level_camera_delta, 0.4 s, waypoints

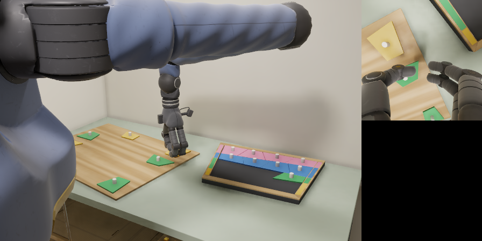R -29 544 1192, 4 100 -3, 39 -5 -92, 24, tips 0 -24 159, 15 23 160, -15 23 160. Base. Camera 600, 0 33 94, 100 0 0

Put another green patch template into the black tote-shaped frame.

R439506520499503501500t500500500i500500500m500499500 B500500500
